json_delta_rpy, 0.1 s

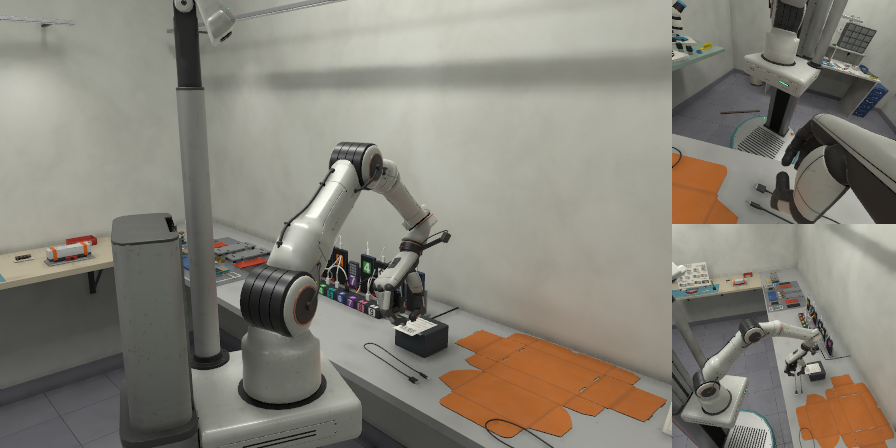R 478 266 934, 13 -31 -94, -98 -18 -7, 2, tips 24 49 154, 26 84 157, 8 62 105, -14 57 93, -30 56 85. Base. Camera -173 -921 1538, 34 91 -24, 94 -35 -1

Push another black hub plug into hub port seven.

{"arm": {"position": {"x": -0.2, "y": -0.3, "z": -8.5}}}
